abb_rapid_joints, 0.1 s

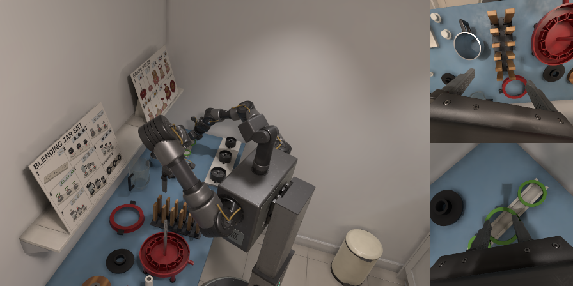R joints 90 43 -121 66 -37 -5 -54, 714 -469 53, 50 -7 -86, -15 -99 0, 45. L joints 139 6 -126 122 -41 28 -158, 412 80 270, 0 0 -100, 0 100 0, 110. Torso joints 782. Base. Camera -281 976 1364, 39 -70 -60, -83 -55 10
T_ROB_R: MoveAbsJ [90.3,42.5,-120.8,65.7,-37.1,-5.4,-53.7], vmax, fine, tool0;
T_ROB_R: g_MoveTo 44.9;
T_ROB_L: MoveAbsJ [138.6,6.1,-126.1,121.8,-40.9,27.5,-157.8], vmax, fine, tool0;
T_ROB_L: g_MoveTo 110.0;
Set_torso [781.8];
Set_base [0.0,0.0,0.0];

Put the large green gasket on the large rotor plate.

T_ROB_R: MoveAbsJ [95.4,50.1,-121.6,81.4,-37.1,-7.9,-59.9], vmax, fine, tool0;
T_ROB_R: g_MoveTo 47.6;
Set_base [0.2,0.0,0.0];
